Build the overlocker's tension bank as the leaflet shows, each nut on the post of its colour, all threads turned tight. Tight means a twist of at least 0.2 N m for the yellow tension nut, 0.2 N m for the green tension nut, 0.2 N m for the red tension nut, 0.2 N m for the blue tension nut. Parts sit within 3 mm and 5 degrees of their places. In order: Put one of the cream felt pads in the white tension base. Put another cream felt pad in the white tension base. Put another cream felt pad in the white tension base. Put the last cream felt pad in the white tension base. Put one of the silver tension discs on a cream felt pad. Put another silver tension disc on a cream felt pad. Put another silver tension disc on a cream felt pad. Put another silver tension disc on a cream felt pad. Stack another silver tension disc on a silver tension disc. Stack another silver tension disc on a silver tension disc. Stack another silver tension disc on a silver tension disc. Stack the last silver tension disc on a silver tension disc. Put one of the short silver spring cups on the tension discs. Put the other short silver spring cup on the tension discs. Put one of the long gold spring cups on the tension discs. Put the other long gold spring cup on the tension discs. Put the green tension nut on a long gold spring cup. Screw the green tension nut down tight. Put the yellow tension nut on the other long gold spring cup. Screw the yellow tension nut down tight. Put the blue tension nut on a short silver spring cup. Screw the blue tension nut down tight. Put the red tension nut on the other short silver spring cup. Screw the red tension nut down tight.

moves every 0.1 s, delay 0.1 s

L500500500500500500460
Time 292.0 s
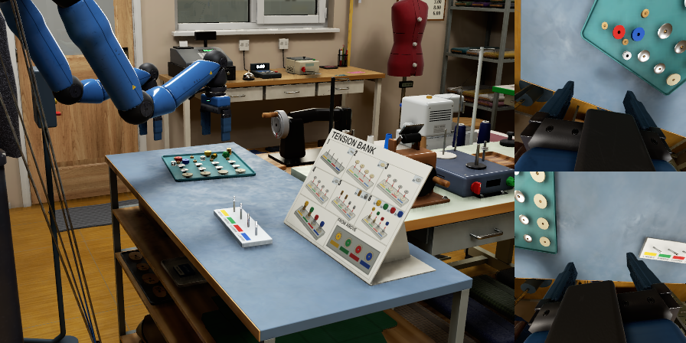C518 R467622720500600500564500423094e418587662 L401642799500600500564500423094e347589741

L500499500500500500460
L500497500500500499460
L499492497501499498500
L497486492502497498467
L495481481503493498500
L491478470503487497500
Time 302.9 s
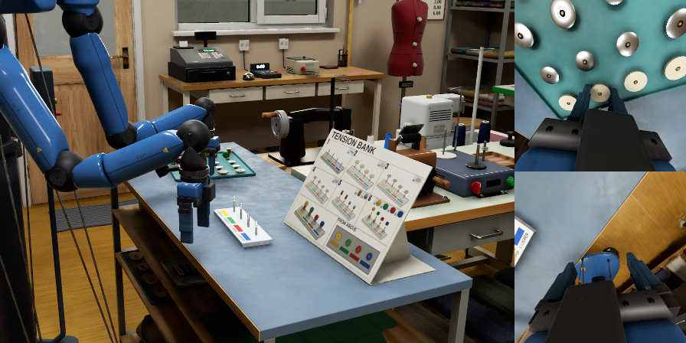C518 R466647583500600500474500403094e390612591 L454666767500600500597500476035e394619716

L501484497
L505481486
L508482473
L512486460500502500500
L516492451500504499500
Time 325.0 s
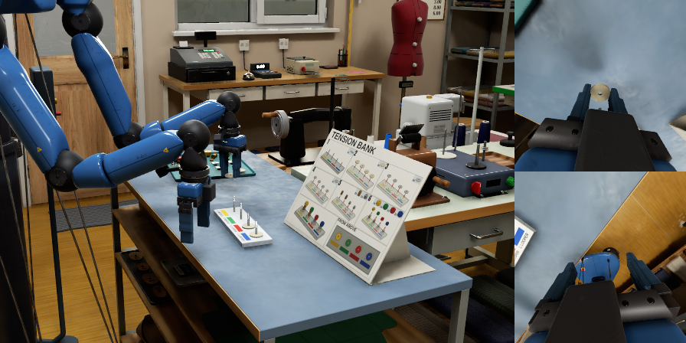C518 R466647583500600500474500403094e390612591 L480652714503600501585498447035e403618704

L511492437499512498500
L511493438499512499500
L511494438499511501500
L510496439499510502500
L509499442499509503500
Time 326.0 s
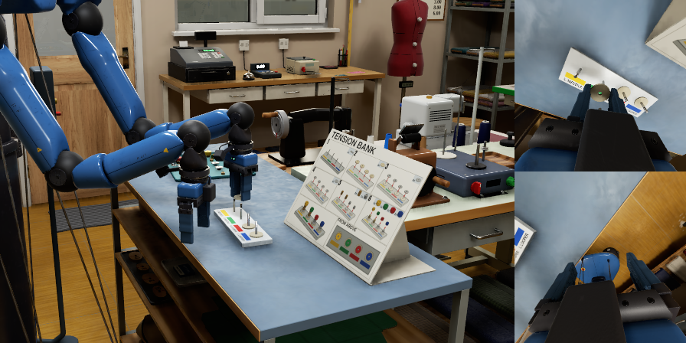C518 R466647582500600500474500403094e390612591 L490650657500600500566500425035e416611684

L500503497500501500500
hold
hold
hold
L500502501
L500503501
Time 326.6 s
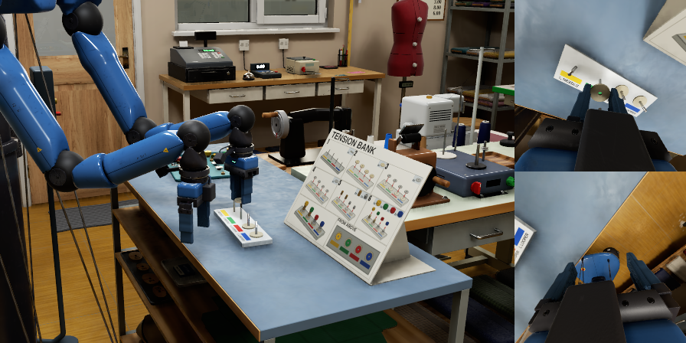C518 R466647583500600500474500403094e390612591 L490652655500600500565500424035e417611683

L500504501
L500504500
L500507500
L500511500
L500516500
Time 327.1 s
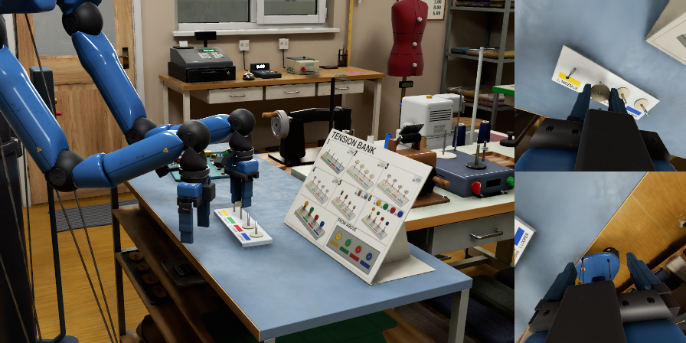C518 R466647583500600500474500403094e390612591 L490655656500600500565500424035e417611683

L500518500
L500518501
L500515500
L500510500
L500506500500500500512
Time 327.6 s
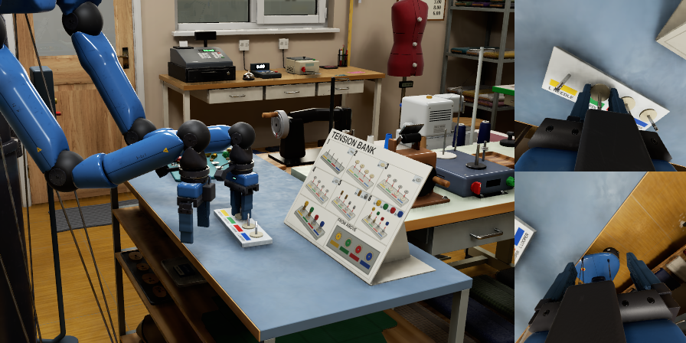C518 R466647583500600500474500403094e390612591 L490664656500600500565500424035e416612684

hold
L500500500
hold
hold
hold
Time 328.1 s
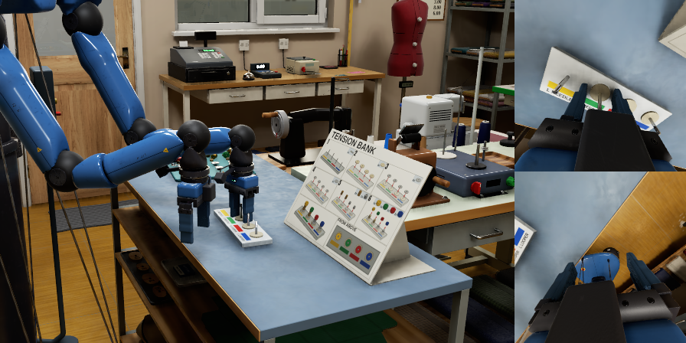C518 R466647583500600500474500403094e390612591 L490665656500600500565500424047e416612684

L500499500
L500497500
L500494500
L500486500
L500478501
L499471504500499500500
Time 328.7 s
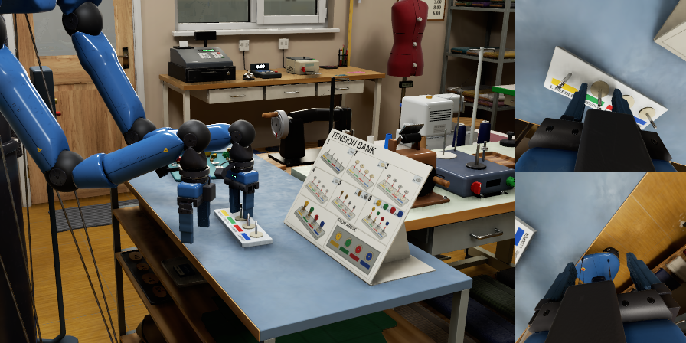C518 R466647583500600500474500403094e390612591 L490661656500600500565500424047e416612684

L499468510500498500500
L499475525499497499500
L499486541499495499500
L498495554500493499500
L498501560500492499500
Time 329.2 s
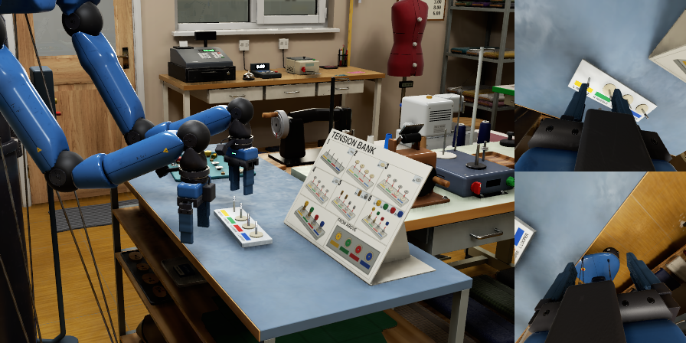C518 R466647582500600500474500403094e390612591 L490648669502600499570498429047e415613688

L497504563500491500500
L497505563501491501500
L498505563501491501500
L497505563501491501500
L497505563501491502500
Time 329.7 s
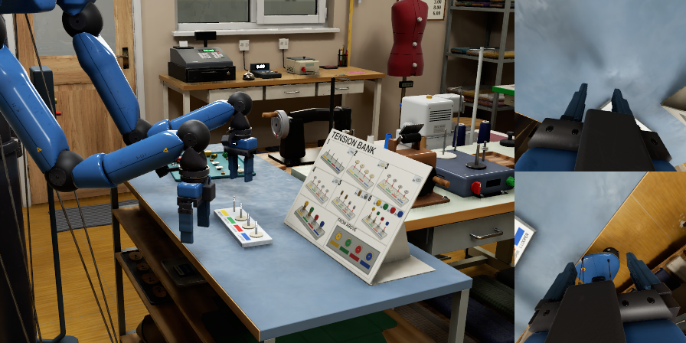C518 R466647583500600500474500403094e390612591 L488650704502600499581498442047e411615700

L497505564501490502500
L498504563500490501500
L498504563500491500500
L498504563501491500500
L498505563501491500500
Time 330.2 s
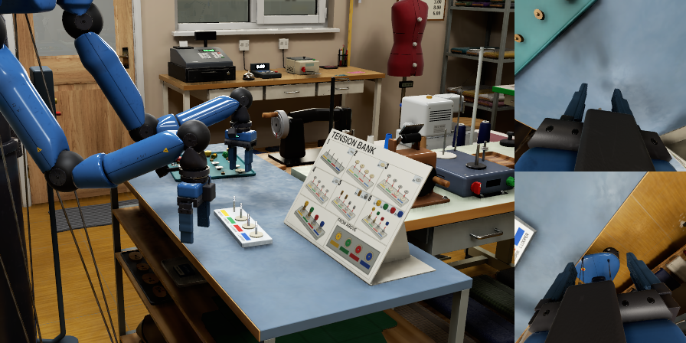C518 R466647583500600500474500403094e390612591 L486653739500600499590500457047e413614712

L498504561501493500500
L498504559501495500500
L499504552501496499500
L499505543
L499506530
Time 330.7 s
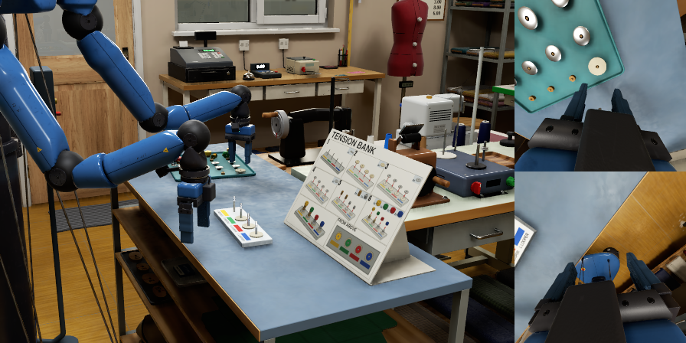C518 R466647583500600500474500403094e390612591 L485656770500600499595500467047e418608726

L499505518
L500504509
L500503503
hold
L500500499
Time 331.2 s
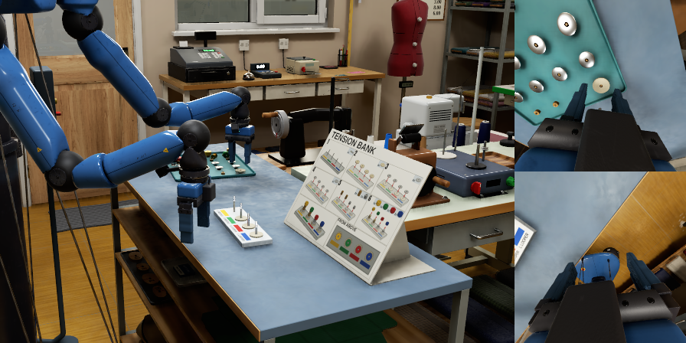C518 R466647583500600500474500403094e390612591 L484659777500600500594500467047e419605731

hold
hold
L500501500
L501504499
L501509499
L501514499
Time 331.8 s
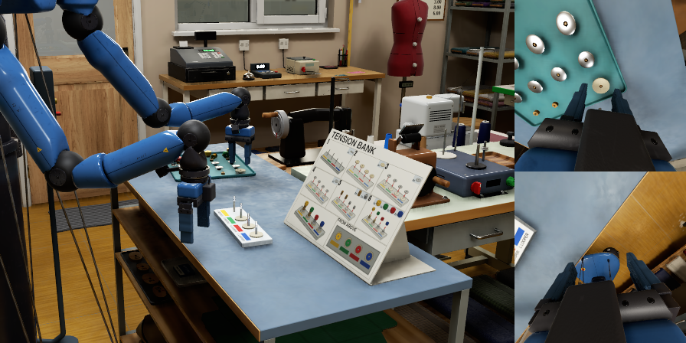C518 R466647583500600500474500403094e390612591 L484659777500600500594500467047e419605731

L500515499
L500512499
L500507500
L500503500500500500483
hold
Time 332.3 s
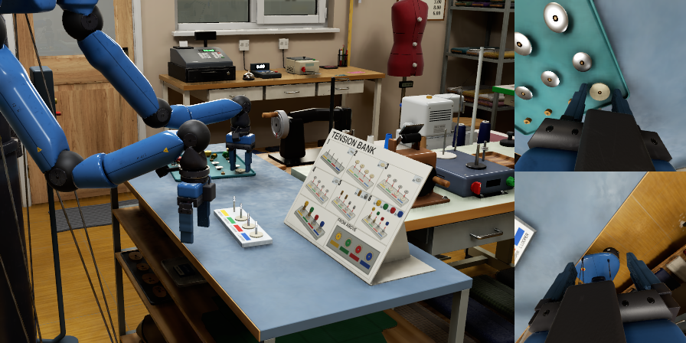C518 R466647583500600500474500403094e390612591 L485666777500600500594500467047e419605731

hold
hold
hold
hold
hold
L500498500
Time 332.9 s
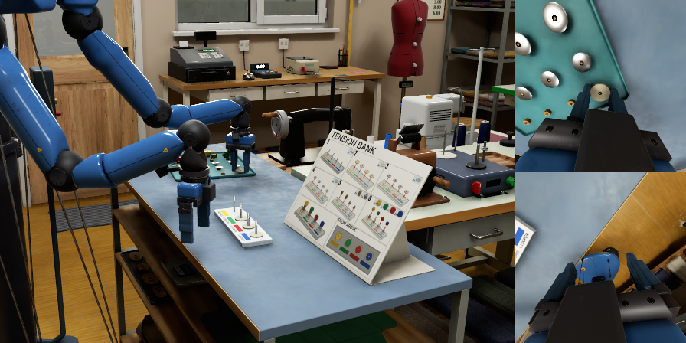C518 R466647583500600500474500403094e390612591 L485666777500600500594500467036e419605731

L500495500
L500489500
L499484497
L499481486
L499481473500502501500
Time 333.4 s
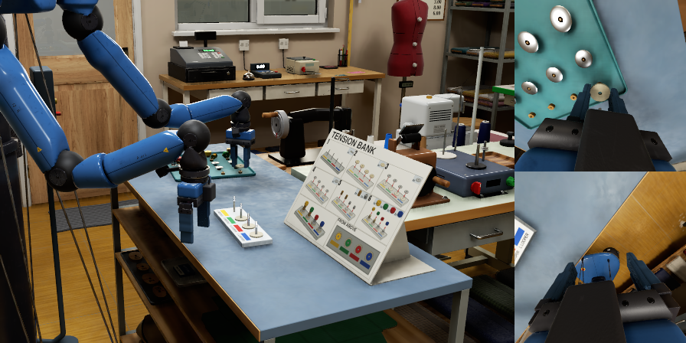C518 R466647583500600500474500403094e390612591 L485661776500600500595500467036e419605730

L499485460500505501500
L499491450500506500500
L500494444500508500500
L499495441499509500500
L499496440499510500500
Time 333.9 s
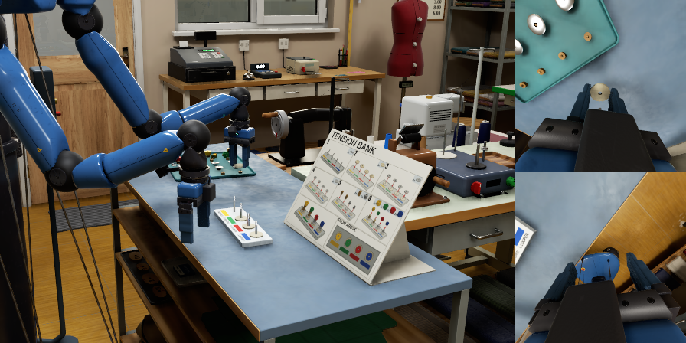C518 R466647583500600500474500403094e390612591 L485654750500600501590500457036e414612719

L499496441499510500500
L499496440499510500500
L499496440500510499500
L500495441500510499500
L500495441499510498500
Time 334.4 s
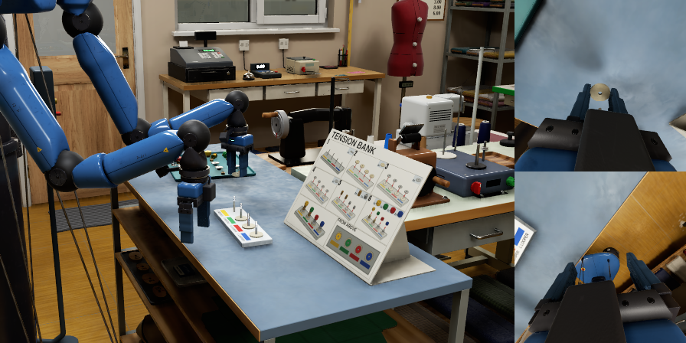C518 R466647583500600500474500403094e390612591 L485652718501600501581499441036e409616706

L500495441499510497500
L500494441499510497500
L500495443499509499500
L499497447499507500500
L499499454499505501500
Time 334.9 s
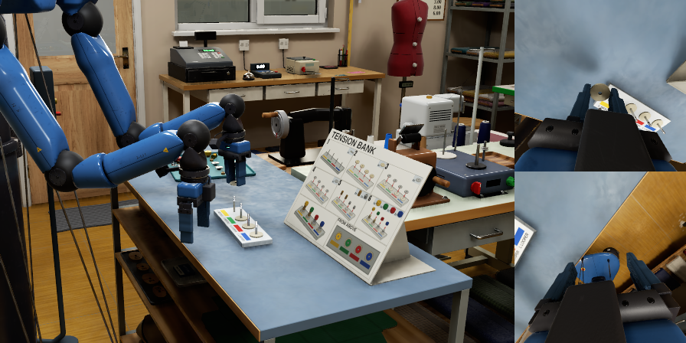C518 R466647583500600500474500403094e390612591 L485649686505600500569497427036e407617696

L500502463500503502500
L500504475500501502500
L499505485500500502500
L499504493500500502500
L499502498500501502500
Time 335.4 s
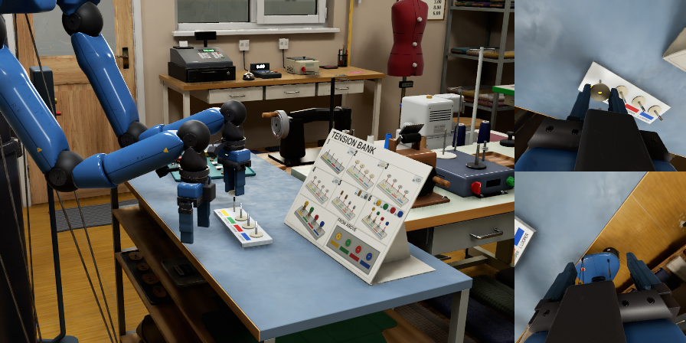C518 R466647583500600500474500403094e390612591 L485651670501600500566499425036e410615690

hold
hold
L500500500
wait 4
L499502500
L499503500
L500504500
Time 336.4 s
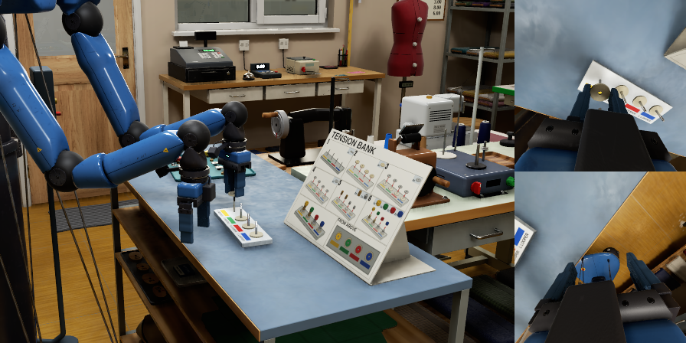C518 R466647583500600500474500403094e390612591 L485652670500600500565500424036e410615690

L500504500
L500507500
L500511500
L500515500
L500518500
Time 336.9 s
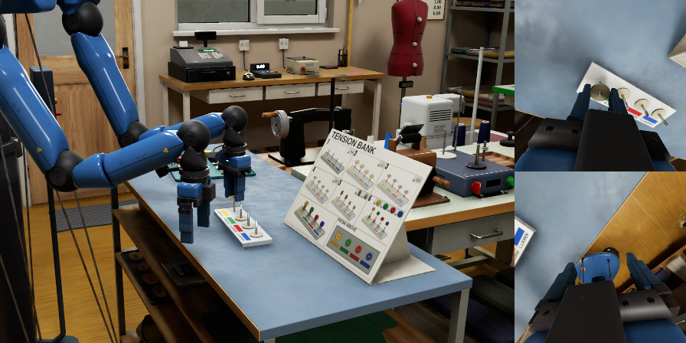C518 R466647583500600500474500403094e390612591 L485656670500600500565500424036e409616690

L500518500
L500515500
L500510500
L500506500500499500511
hold
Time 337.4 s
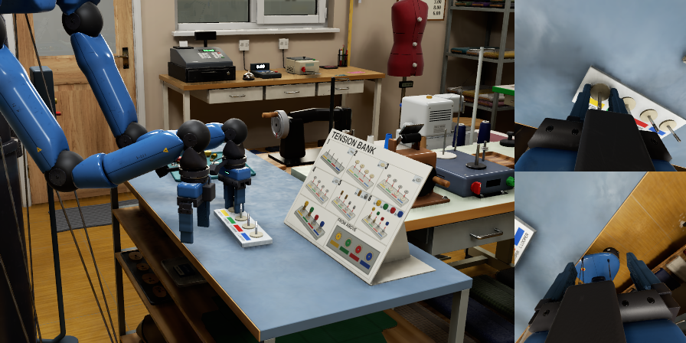C518 R466647583500600500474500403094e390612591 L485664670500600500565500424036e408616690

hold
hold
hold
hold
hold
L499498500
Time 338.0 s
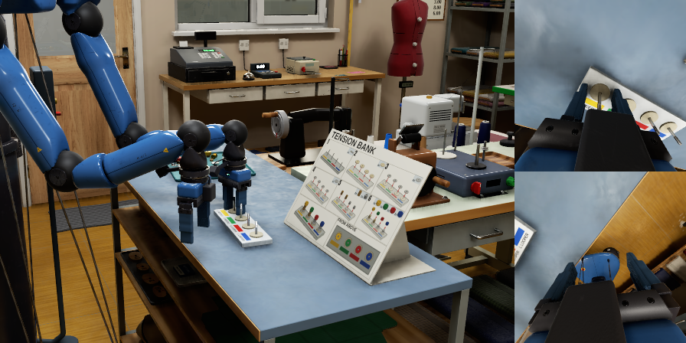C518 R466647583500600500474500403094e390612591 L485665670500600500566500425047e408616690

L499495500
L500487500500500499500
L501479501499501498500
L500472503499501497500
L498468508499501496493
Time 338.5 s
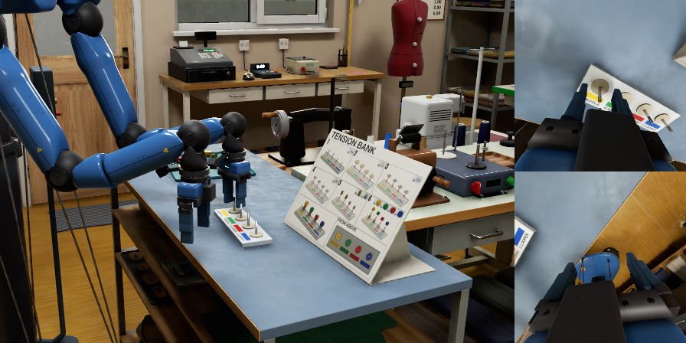C518 R466647583500600500474500403094e390612591 L485658670502600499565498424047e408616690

L494474521499502496500
L490484536500503496500
L486494548501504497500
L484501556502505498500
L483504559502506499500
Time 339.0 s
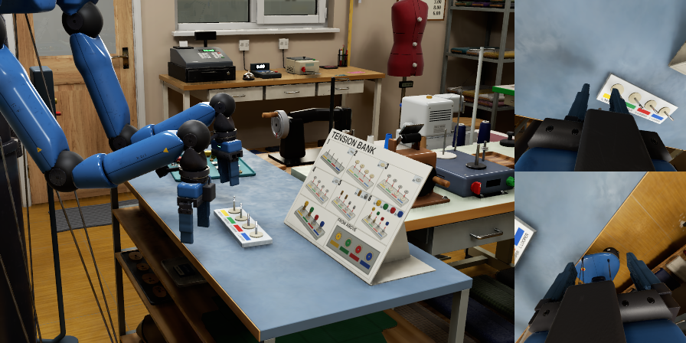C518 R466647583500600500474500403094e390612591 L479648688509600499561493421040e401619696

L482505559503506500500
L482505559503506501500
L482505560503506502500
L482505560503506502500
L481505560502506502500
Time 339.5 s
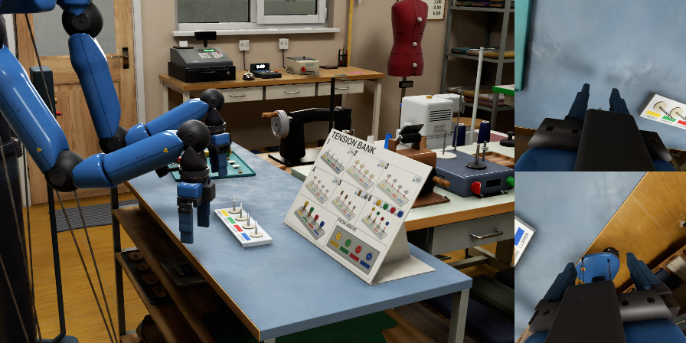C518 R466647583500600500474500403094e390612591 L469651720509600501551497414040e392621703

L481505560502506503500
L482505560502506504500
L482505560501506504500
L482505559500506503500
L482505557499505503500
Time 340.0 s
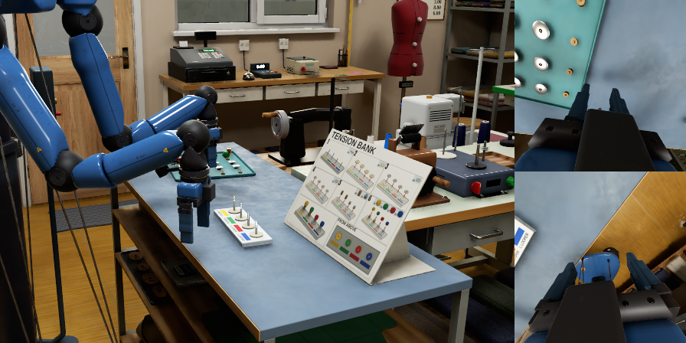C518 R466647583500600500474500403094e390612591 L459654753503600501541500409040e392621710

L483505555499503503500
L485505548500502502500
L488505540
L492505528
L495505517
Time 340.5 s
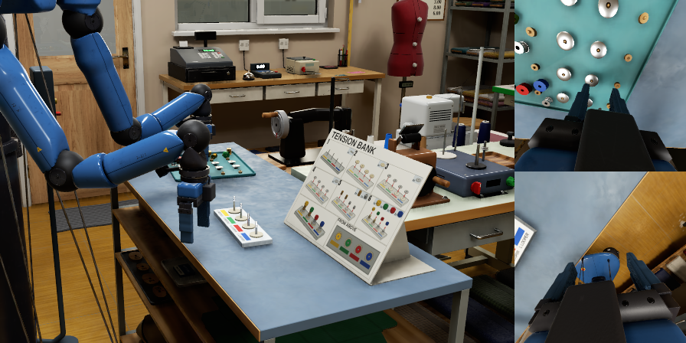C518 R466647583500600500474500403094e390612591 L450657778500600500536499407040e396617722

L498505508
L500503503
hold
L500500500
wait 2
L500502500
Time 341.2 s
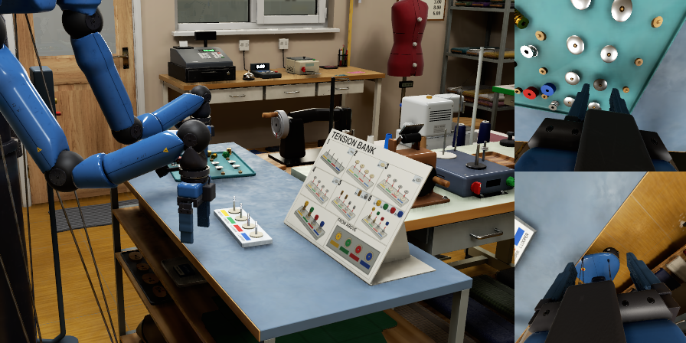C518 R466647583500600500474500403094e390612591 L450658781500600500536500407040e397617724

L500504500
L499510500
L500514500
L500514500
L500512500
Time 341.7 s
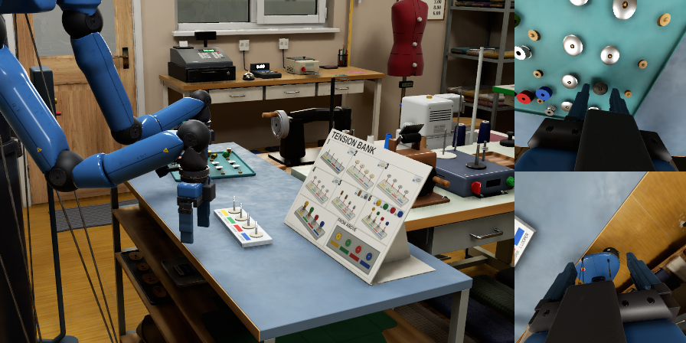C518 R466647583500600500474500403094e390612591 L450663781500600500536500407040e396617723

L499508500
L500504500500501500483
hold
L500499499500500500500
hold
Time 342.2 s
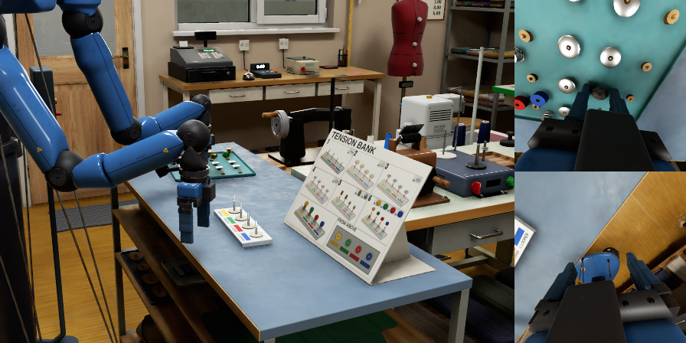C518 R466647583500600500474500403094e390612591 L450666781500600500536500407040e396617723

hold
hold
hold
L500498500
L500495500
L500489500
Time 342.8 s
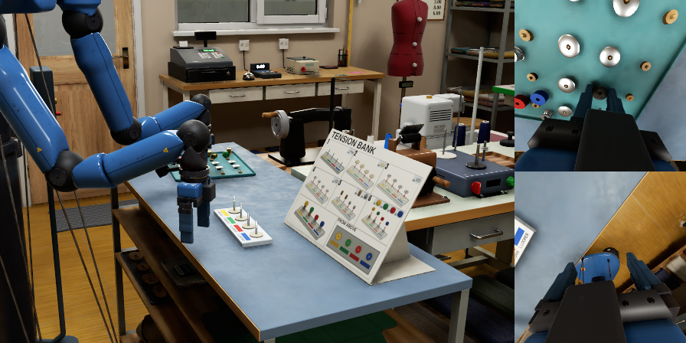C518 R466647583500600500474500403094e390612591 L450666781500600500536500407029e396617723

L500484497
L504481486
L509482473
L513487460
L516492451
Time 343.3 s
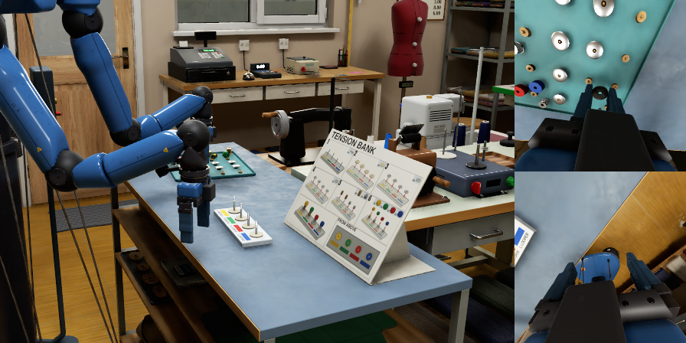C518 R466647583500600500474500403094e390612591 L452657773500600501536500407029e396618720

L517495445500500499500
L519496443
L519497442500500498500
L519498443500500498500
L519497443499500498500
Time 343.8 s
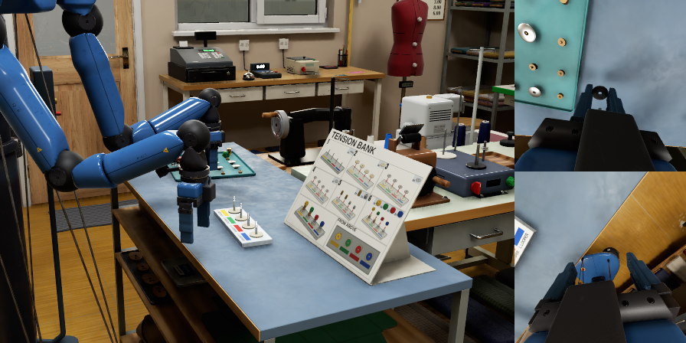C518 R466647583500600500474500403094e390612591 L463655743502600502536501407029e393620709

L519497442499500498500
L519497442499500498500
L519496442
L519495442498500498500
L520493442
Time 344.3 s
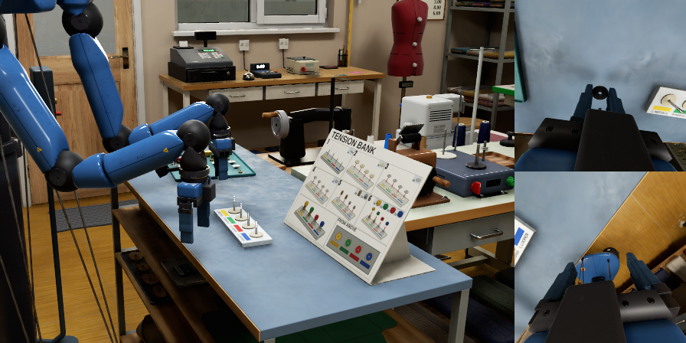C518 R466647583500600500474500403094e390612591 L473653711505600501536500407029e395621702

L520492443498500499500
L519491443
L519493442499500500500
L519496442499500502500
L519498442499500503500
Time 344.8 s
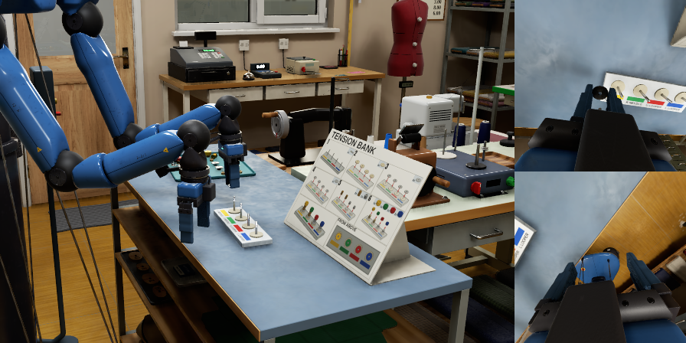C518 R466647583500600500474500403094e390612591 L484649680505600500536498407029e405618694

L518499442500500503500
L518500442500500503500
L519499442
L519499444
L517500447
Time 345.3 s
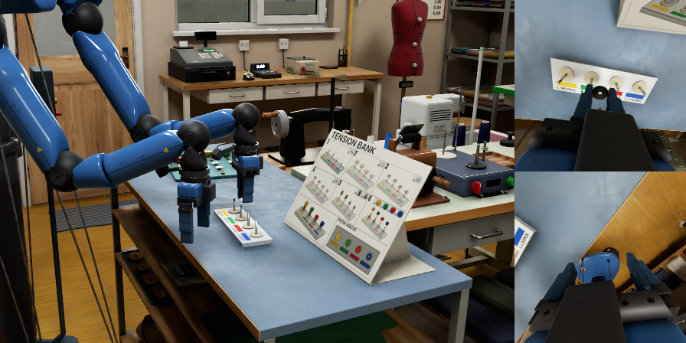C518 R466647583500600500474500403094e390612591 L494649648500600500536500407029e421608680

L515503453
L513505461
L509507474
L506509486
L503507494
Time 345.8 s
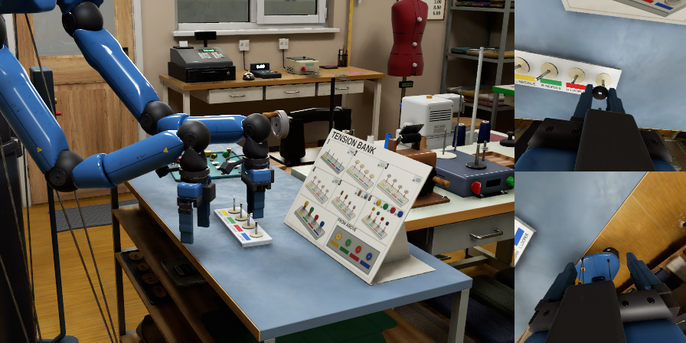C518 R466647582500600500474500403094e390612591 L501652627500600500536500407029e431596667

L501504499500500500500
hold
hold
hold
L500501500
L500503501
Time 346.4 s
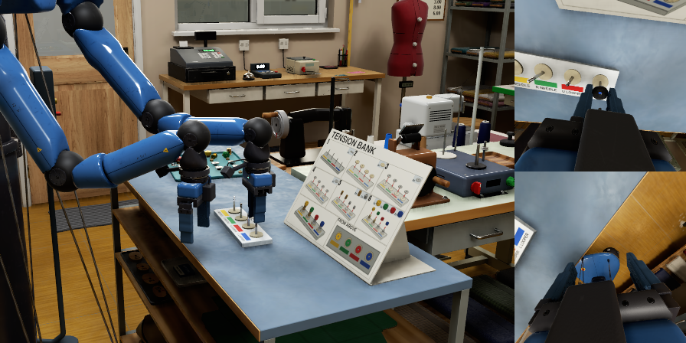C518 R466647583500600500474500403094e390612591 L501654627500600500536500407029e432595666

L500504501
L500505500
L500508500
L500512500
L500515500
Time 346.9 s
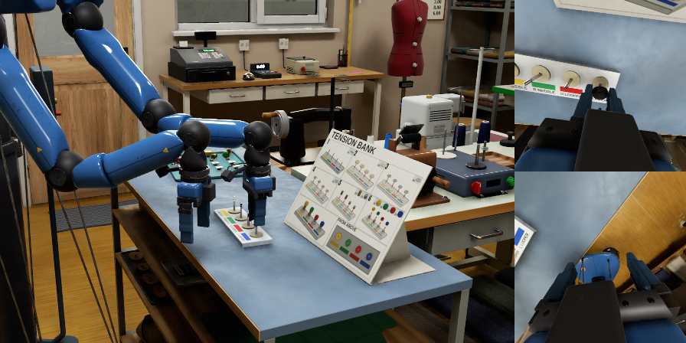C518 R466647583500600500474500403094e390612591 L501657627500600500536500407029e432594666

L500516500
L500513500
L500507500500500500511
hold
hold
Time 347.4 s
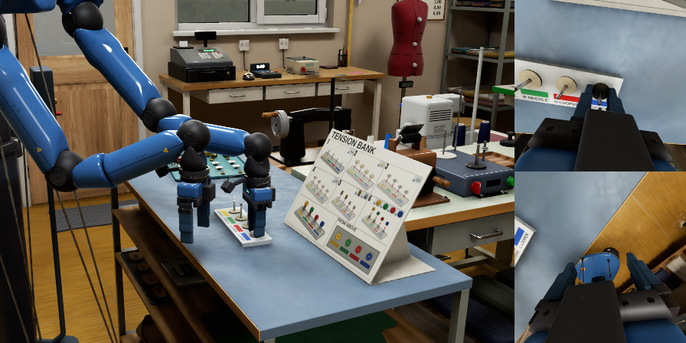C518 R466647583500600500474500403094e390612591 L501664627500600500536500407029e433593666

hold
hold
L500498500
L500494500
L500486500
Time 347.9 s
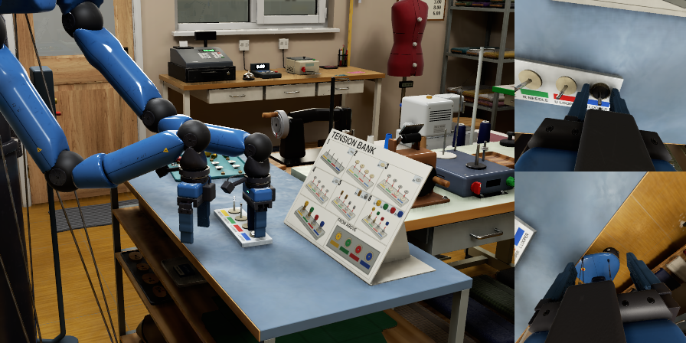C518 R466647583500600500474500403094e390612591 L501663627500600500536500407040e433593666

L499478502
L496471507
L493469516
L487477530
L481488542500500500500
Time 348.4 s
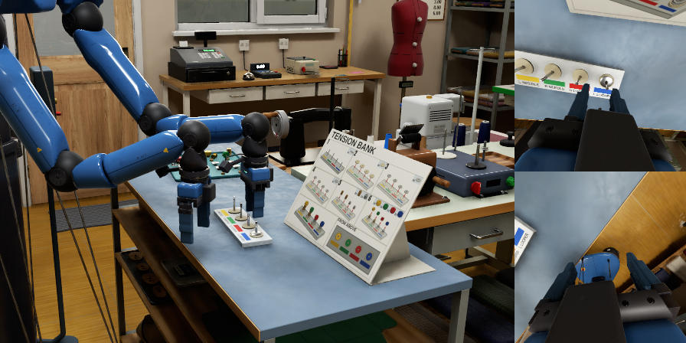C518 R466647582500600500474500403094e390612591 L499650632500600500536500407040e430597669

L478497551
L476501556499500499500
L475503558499500498500
L475502557500500497500
L476501557500500497500
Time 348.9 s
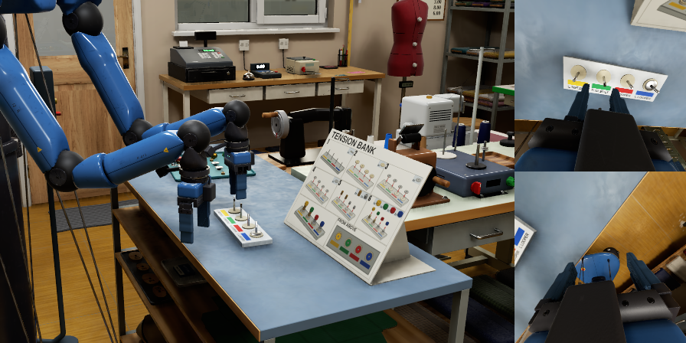C518 R466647583500600500474500403094e390612591 L487649660503600498536497407040e414613685

L476502558500500496500
L476503559501500497500
L475505558502500498500
L475506558
L475507558502500500500
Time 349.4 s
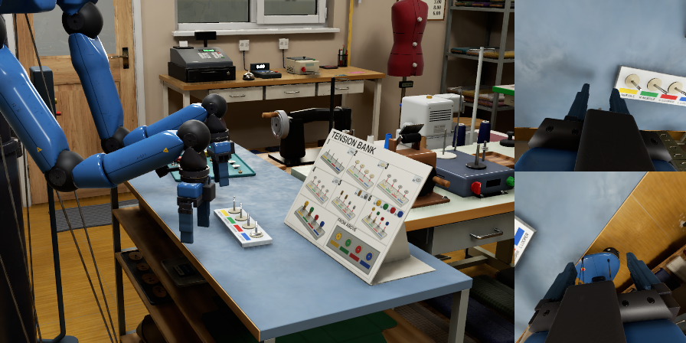C518 R466647583500600500474500403094e390612591 L473650692509600499536496407040e395621697

L475506558503500501500
L475505559
L475505559502500501500
L474504558502500502500
L474504558502500502500
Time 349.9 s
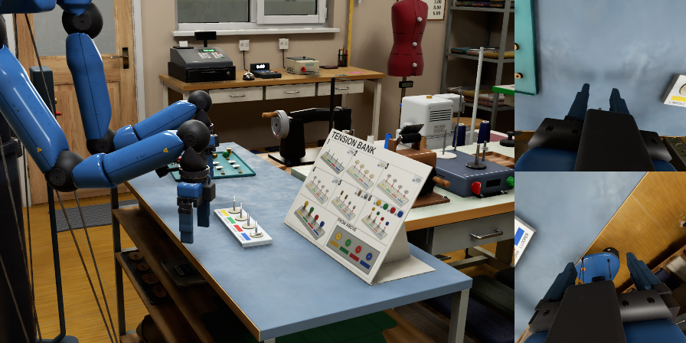C518 R466647583500600500474500403094e390612591 L459653723508600501535498407040e383623701

L475504559502499502500
L474504559502499503500
L474504558501500503500
L475504557501500503500
L476504554500500503500
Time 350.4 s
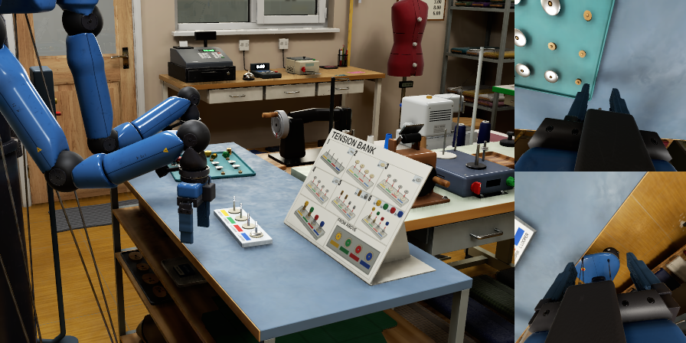C518 R466647583500600500474500403094e390612591 L444655754504600502536500407040e382622705

L480504547
L483504539500500502500
L487505528500500502500
L492506518499500502500
L496505509
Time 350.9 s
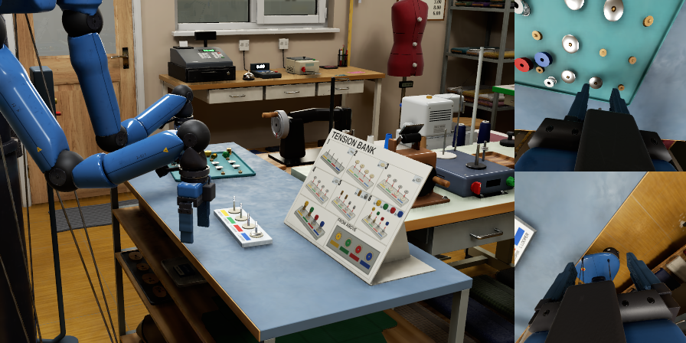C518 R466647583500600500474500403094e390612591 L435657775501600500536500407040e386621714

L499503503
hold
hold
hold
L500501500
L500504500
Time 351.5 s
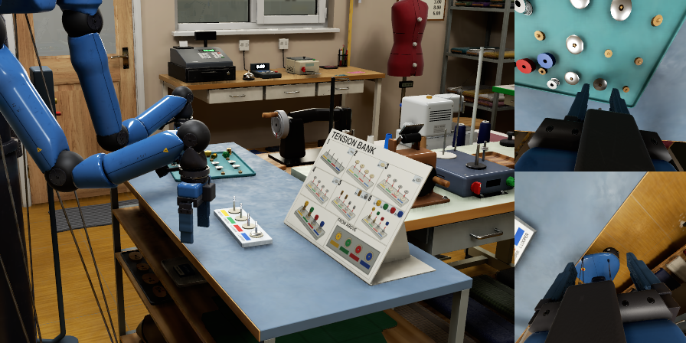C518 R466647583500600500474500403094e390612591 L434659776500600500536500407040e387621715

L500510500
L500514500
L499514500
L499512501
L500508501
